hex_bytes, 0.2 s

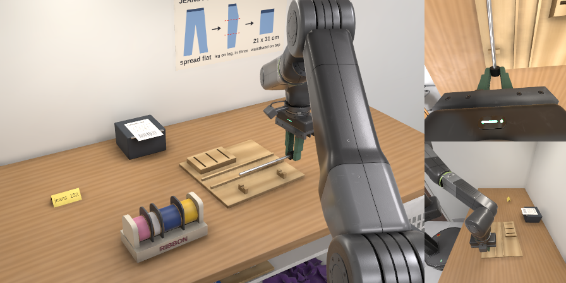R 224 668 1132, 0 100 0, -56 0 83, 21. Camera 737, 0 49 87, 100 -1 0

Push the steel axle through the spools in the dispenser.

8FA7A36227E07FB81CFFF
